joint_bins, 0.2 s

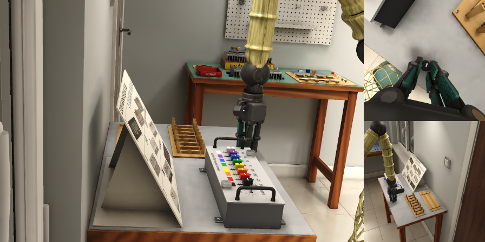R joints 149 27 -37 138 7 -2 -24, 368 -514 27, 1 0 -100, -46 -89 0, 20. Torso joints 602. Camera 1751 52 517, -83 -48 -28, -52 85 7

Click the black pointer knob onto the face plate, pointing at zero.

144 113 122 131 129 109 130 1 128
